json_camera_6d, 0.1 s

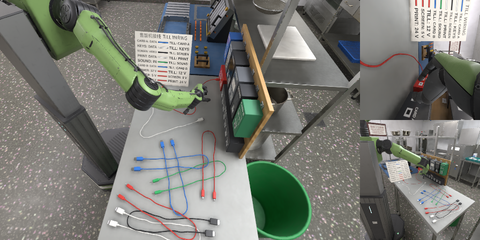R 148 -130 1014, 71 17 69, -33 -78 53, 18, tips 14 23 124, 15 70 125, 6 43 74, -10 40 66. Base. Camera 1628, 2 -61 -79
{"arm": {"position": [0.148, -0.130, 1.014], "rotation": [-0.629, 0.600, 0.495, -0.326, -0.781, 0.532], "gripper": 0.018, "thumb": [0.014, 0.023, 0.124], "index": [0.015, 0.070, 0.125], "middle": [0.006, 0.043, 0.074], "ring": [-0.010, 0.040, 0.066]}, "base": [0.000, 0.000, 0.000]}

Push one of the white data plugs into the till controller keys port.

{"arm": {"position": [0.134, -0.094, 1.005], "rotation": [-0.632, 0.633, 0.447, -0.421, -0.765, 0.488], "gripper": 0.018, "thumb": [0.014, 0.024, 0.124], "index": [0.015, 0.070, 0.125], "middle": [0.006, 0.044, 0.073], "ring": [-0.010, 0.040, 0.066]}, "base": [0.000, 0.000, 0.000]}
